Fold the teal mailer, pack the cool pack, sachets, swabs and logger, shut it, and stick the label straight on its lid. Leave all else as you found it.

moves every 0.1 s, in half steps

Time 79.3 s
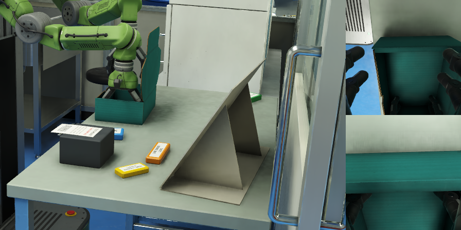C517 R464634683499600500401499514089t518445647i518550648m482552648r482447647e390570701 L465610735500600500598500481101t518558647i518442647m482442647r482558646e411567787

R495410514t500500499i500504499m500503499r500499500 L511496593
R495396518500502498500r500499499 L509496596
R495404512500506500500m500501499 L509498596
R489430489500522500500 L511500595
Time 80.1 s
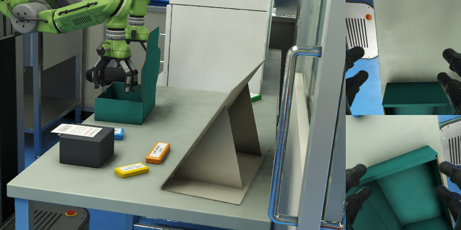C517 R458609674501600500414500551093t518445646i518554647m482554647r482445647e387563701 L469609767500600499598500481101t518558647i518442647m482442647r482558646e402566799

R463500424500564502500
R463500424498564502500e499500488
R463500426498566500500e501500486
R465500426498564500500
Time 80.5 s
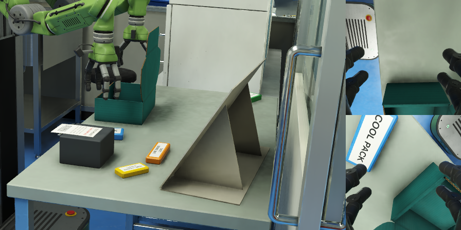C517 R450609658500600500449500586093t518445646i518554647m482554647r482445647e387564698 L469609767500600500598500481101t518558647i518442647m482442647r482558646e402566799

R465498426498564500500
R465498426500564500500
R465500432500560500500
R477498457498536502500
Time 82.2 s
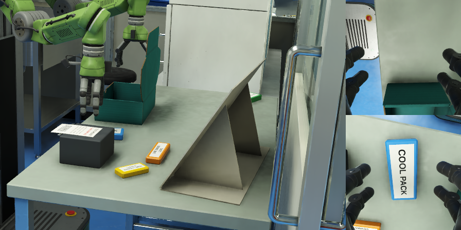C517 R448617640499600500498500600084t518451647i518551647m482551647r482449647e392568690 L469609767500600500598500481101t518558647i518442647m482442647r482558646e401566799

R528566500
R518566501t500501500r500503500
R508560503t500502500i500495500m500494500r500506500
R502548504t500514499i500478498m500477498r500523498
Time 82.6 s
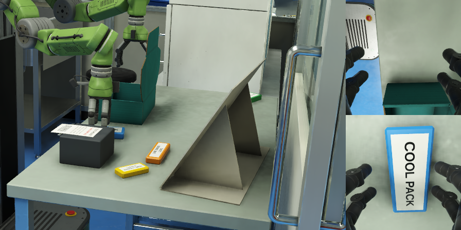C517 R452631640499600501498499600079t518452647i518547647m482547646r482453647e394573689 L469609767500600500598500481101t518558647i518442647m482442647r482558646e401566799

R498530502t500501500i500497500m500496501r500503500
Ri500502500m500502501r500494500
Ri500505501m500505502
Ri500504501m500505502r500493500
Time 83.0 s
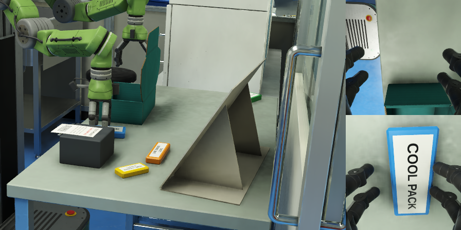C517 R453632640501600502498498600078t518454647i518548646m482545645r482456647e394573689 L469609768501600500598499481101t518558647i518442647m482442647r482558646e401566799

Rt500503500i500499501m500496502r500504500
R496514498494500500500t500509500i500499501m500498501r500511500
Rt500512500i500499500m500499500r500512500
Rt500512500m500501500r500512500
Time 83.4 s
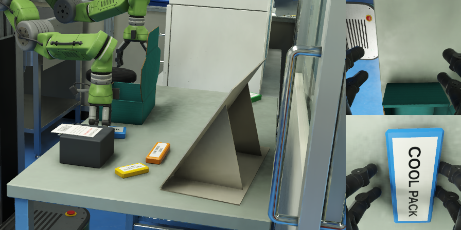C517 R453635640500600500498500600073t518462647i518550647m482550647r482462647e393574690 L469609767500600500598500481101t518558647i518442647m482442647r482558646e401566799

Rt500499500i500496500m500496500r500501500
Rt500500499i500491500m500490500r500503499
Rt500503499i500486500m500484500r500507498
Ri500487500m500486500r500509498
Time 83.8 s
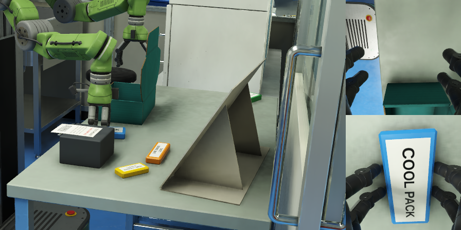C517 R452635640500600500498500600061t518465646i518543647m482543647r482468646e393575690 L469609767500600500598500481101t518558647i518442647m482442647r482558646e401566799

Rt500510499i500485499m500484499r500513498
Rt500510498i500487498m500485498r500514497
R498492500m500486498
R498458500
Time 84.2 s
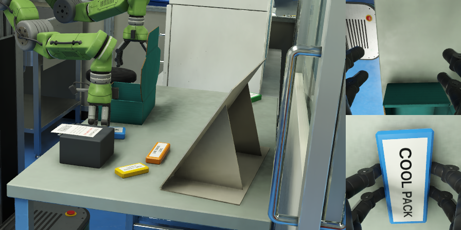C517 R452634640500600500498500600055t518468646i518539647m482540647r482469646e393574690 L469609767500600500598500481101t518558647i518442647m482442647r482558646e401566799

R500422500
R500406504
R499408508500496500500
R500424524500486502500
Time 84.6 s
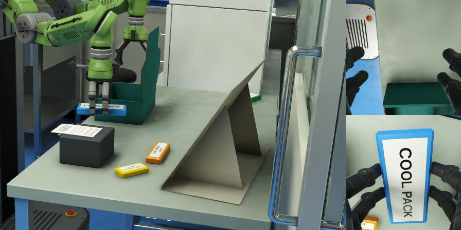C517 R452615641501600499496501600055t518468646i518539647m482540647r482469646e394569689 L469609767500600500598500481101t518558647i518442647m482442647r482558646e401566799

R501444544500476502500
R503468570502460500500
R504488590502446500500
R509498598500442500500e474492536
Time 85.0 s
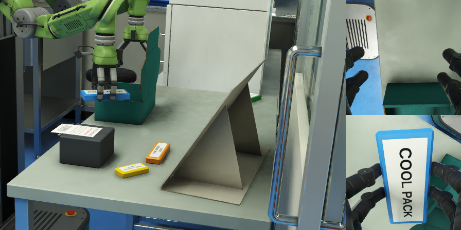C517 R453610657500600499464500593055t518468646i518539646m482540647r482469646e390566695 L469609767500600500598500481101t518558647i518442647m482442647r482558646e401566799

R515500597500442500500
R518502593500442500500
R522504593502444500500
R526500590502444500500
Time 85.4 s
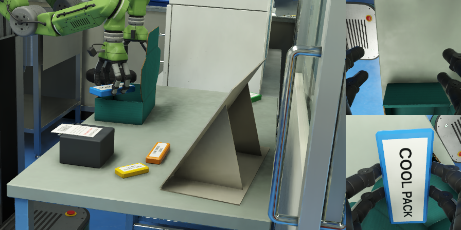C517 R458611677500600499428501570055t518468646i518539646m482540647r482469646e387565701 L469609767500600500598500481101t518558647i518442647m482442647r482558646e401565799

R526500588502444500500
R524502589502446500500
R526500588502446500500
R526500588502444500500
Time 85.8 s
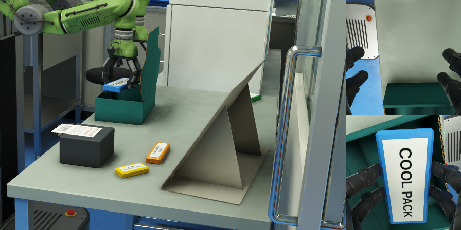C517 R464611696500600499406500534055t518468646i518539646m482540647r482469646e389564703 L469609767500600500598500481101t518558647i518442647m482442647r482558646e401565799

R524500583502448500500
R514500553502468498500
R505498518
hold
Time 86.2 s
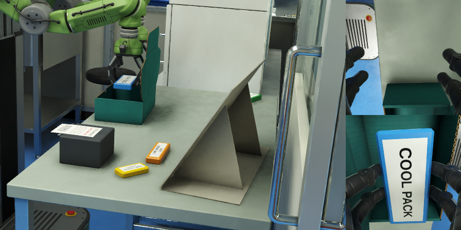C517 R467611705500600500401500515055t518468646i518539646m482540647r482469646e391564705 L469609767500600500598500481101t518558647i518442647m482442647r482558646e401565799

hold
hold
hold
R498498500
R498498498
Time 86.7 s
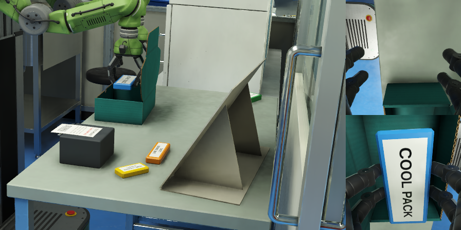C517 R467611705500600500401500515055t518468646i518539646m482540647r482469646e391564705 L469609767500600500598500481101t518558647i518442647m482442647r482558646e401565799

hold
hold
hold
R494534500
R492572499500498500500
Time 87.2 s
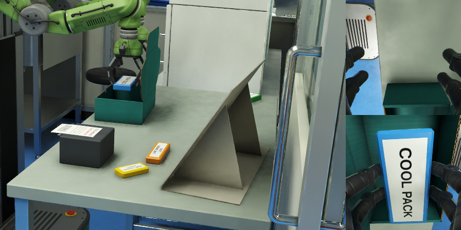C517 R467614705500600500401500515055t518468646i518539646m482540647r482469646e391565705 L469609767500600500598500481101t518558647i518442647m482442647r482558646e401565799

R492586499
R496578500
R498562500
R500542500
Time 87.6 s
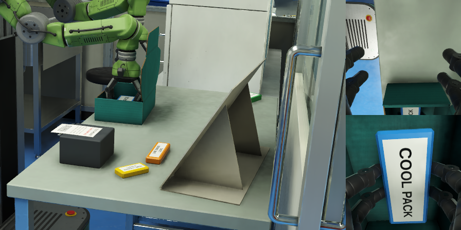C517 R466631704500600500401500514055t518468646i518539646m482540647r482469646e389572705 L469609767500600500598500481101t518558647i518442647m482442647r482558646e401565799

R498522500
hold
hold
Rt500506499i500491499m500490499r500511498 Lt500496500i500502500m500503500r500497500
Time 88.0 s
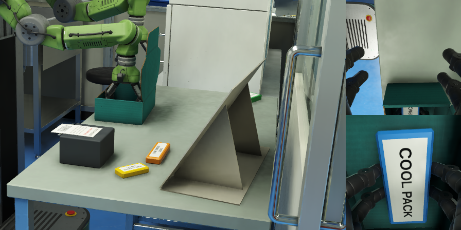C517 R466634704500600500401500514055t518468646i518539646m482540647r482469646e389573705 L469609767500600500598500481101t518558647i518442647m482442647r482558646e401565799

Rt500502500i500497500m500496500r500504500 Lt500490500i500508500m500509500r500491500
Rt500499500i500501500m500501500r500499500 Lt500489500i500512500m500512500r500489500
Rt500499500i500501500m500501500r500499500 Lt500497500i500506501m500506501r500494501
Rt500498500i500502500m500502500r500498500 Lt500486499i500522499m500522499r500477499
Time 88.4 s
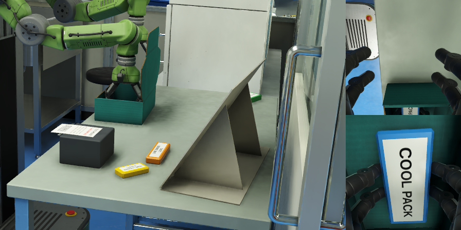C517 R466634704500600500401500515059t518467646i518541647m482542647r482467646e389573705 L469609767500600500598500481081t518548647i518451647m482452647r482548647e401565799

Rt500498500i500502500m500502500r500498500 Lt500503500i500503500m500502500r500498500
Rt500493500i500505500m500505500r500493500 Lt500502500
Rt500490500i500506500m500506500r500489500 Lt500503500i500499500m500499500r500502500
Ri500504500m500504500 Li500496500m500496500r500504500
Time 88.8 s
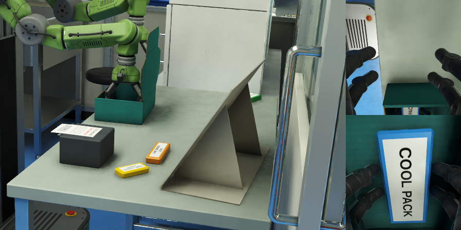C517 R466634704500600500401500515069t518460646i518545647m482546647r482461646e389573705 L469609767500600500598500481076t518548647i518456647m482457647r482544647e401565799

Ri500500499m500500499
Ri500498500m500497500
hold
Re504518500 Le500498500
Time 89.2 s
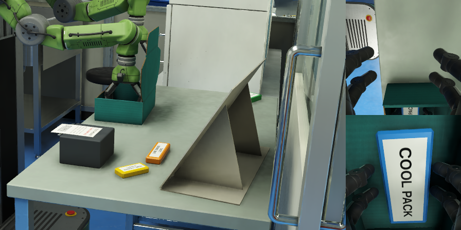C517 R466634704500600500401500515074t518456646i518545646m482545647r482456646e389573705 L469609767500600500598500481076t518546647i518454647m482454647r482546647e401565799

hold
R498500500
hold
R498488500 L515500509500504500500
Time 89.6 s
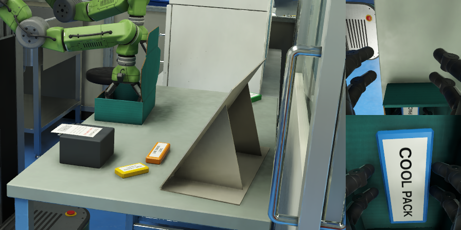C517 R466634704500600500401500515073t518456646i518545647m482545647r482456646e389575705 L469609767500600500598500481076t518546647i518454647m482454647r482546647e401565799

R498464500 L550498523500512500500
R498440500 L577496535500518500500
R500422500 L587496540500520500500
R495418492 L587498540500518498500
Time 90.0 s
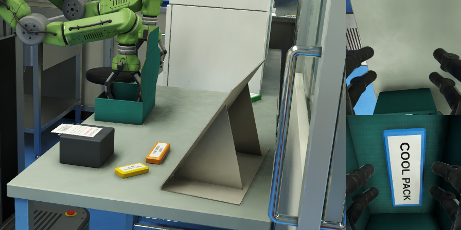C517 R466623704501600500401501515073t518456646i518545647m482545647r482456646e389571705 L483609773499600500595501470076t518546647i518454647m482454647r482546647e412563796

R486432475 L585496540500518498500
R472454450 L585494540500520498500
R461476423 L585496540500520498500
R453490407 L585496540500520498500
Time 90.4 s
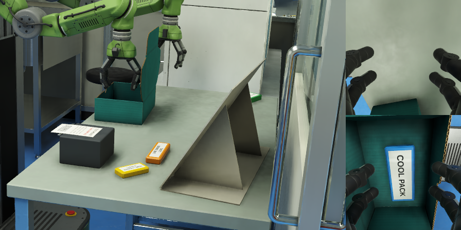C517 R461612694501600500401501515073t518456646i518545647m482545647r482456646e386567703 L502609782499600499590501457076t518546647i518454647m482454647r482546647e428559796

R451496401 L587496538502520496500
R451496401498500502500 L587496538502518496500
R449496403 L585496540500518498500
R441496408 L585494540500520498500
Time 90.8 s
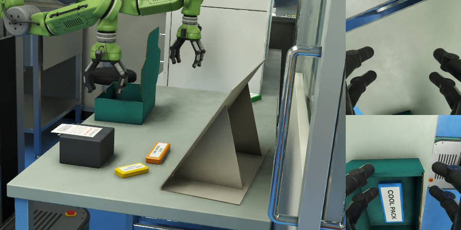C517 R451611673501600501401501515073t518456646i518545647m482545647r482456646e381565702 L521608790499600500583501445076t518546647i518454647m482454647r482546647e445553797

R434496412 L587496540500520496500
R428496417 L568496531500516496500
R422498423 L533496516
R419496427 L506496504
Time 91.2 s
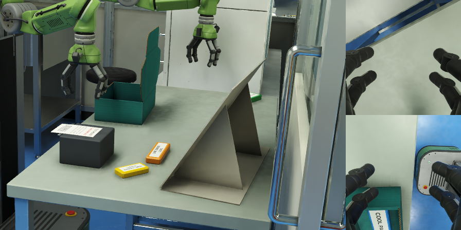C517 R438610656501600500401501515073t518456646i518545647m482545647r482456646e378563703 L535608797499600499577500436076t518546647i518454647m482454647r482546647e458546799

R496500500500500500500 L496496500500500500500
hold
L500500500
hold
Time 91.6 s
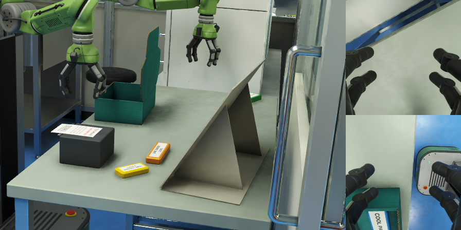C517 R437610656501600501401501515073t518456646i518545647m482545647r482456646e378563703 L535608797499600499577501436076t518546647i518454647m482454647r482546647e458546800

hold
hold
Re504510498 Le502498500
hold
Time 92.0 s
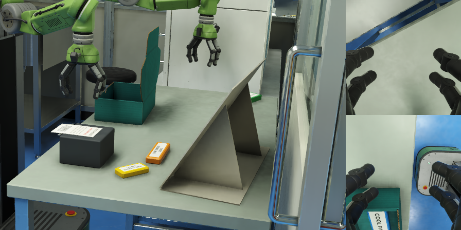C517 R437610656501600500401501515073t518456646i518545647m482545647r482456646e378564703 L535608797499600499577500436076t518546647i518454647m482454647r482546647e458546800

hold
hold
hold
hold
B502499500
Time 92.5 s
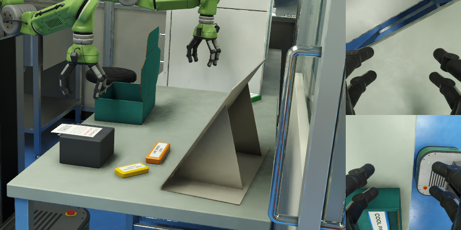C517 R437610656501600500401501514073t518456646i518545647m482545647r482456646e378565703 L535608797499600499577501436076t518546647i518454647m482454647r482546647e458546799

B509498500
B519495500
B529492500
B538490501
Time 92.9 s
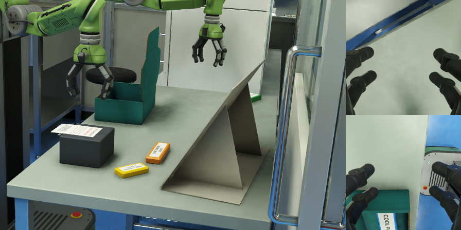C517 R445610652501600500401501514073t518456646i518545647m482545647r482456646e385565699 L543607793499600499577500436076t518546647i518454647m482454647r482546647e465546796

B545489501
B549487501
B551486500
B551487500
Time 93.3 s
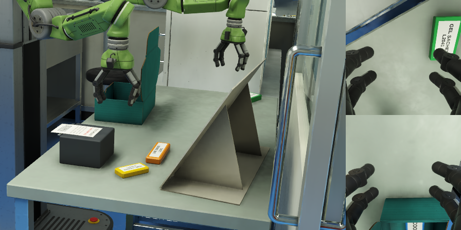C517 R467610642501600500401501514073t518456646i518545647m482545647r482456646e404565690 L564608783499600499577501436076t518546647i518454647m482454647r482546647e484546787

B547488501
B542489501
B535491500
B526493500
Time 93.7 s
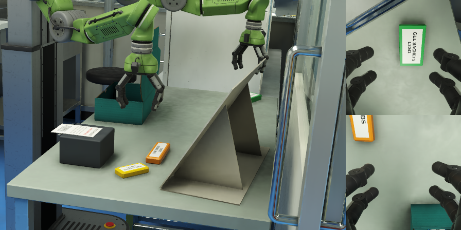C517 R483610634501600501401501514073t518456646i518545647m482545647r482456646e421564682 L580608775499600500577501436076t518546647i518454647m482454647r482546647e501546778

B516495500
hold
hold
hold
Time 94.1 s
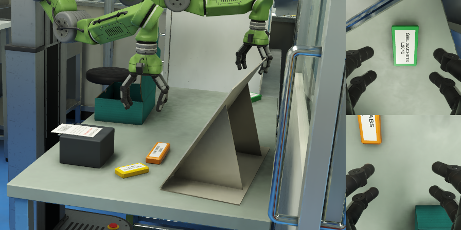C517 R484610633501600501401501514073t518456646i518545647m482545647r482456646e425564680 L581607774499600500577500436076t518546647i518454647m482454647r482546647e504546776

hold
hold
hold
hold
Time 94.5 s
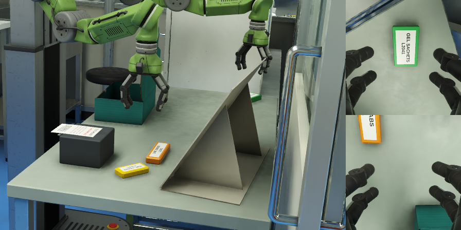C517 R485610633501600500401501514073t518456646i518545647m482545647r482456646e425565679 L582608774499600499577501436076t518546647i518454647m482454647r482546647e505546776

hold
hold
hold
L494526494500498500500e500502496
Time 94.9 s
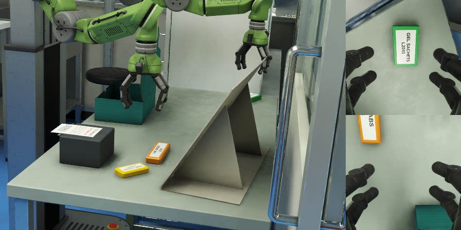C517 R484610633501600500401501514073t518456646i518545647m482545647r482456646e425565679 L581608774499600499577500436076t518546647i518454647m482454647r482546647e505546776

L493554488
L493566486500496498500
L493564486
L491568489502498498500
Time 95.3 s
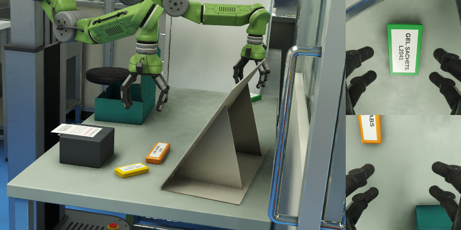C517 R485610633501600500401501514073t518456646i518545647m482545647r482456646e425564679 L580623771499600500578500438076t518546647i518454647m482454647r482546647e504550775

L494568494502498498500
L494558498
L496544500
L498524500
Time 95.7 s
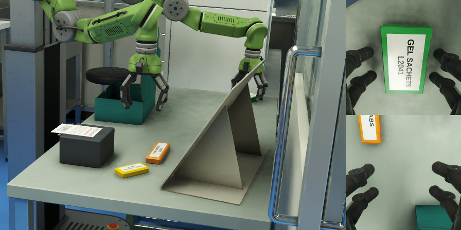C517 R485610633501600500401501514073t518456646i518545647m482545647r482456646e425564679 L580634770499600500579501439076t518546647i518454647m482454647r482546647e504554775

hold
L498498500
hold
hold
hold
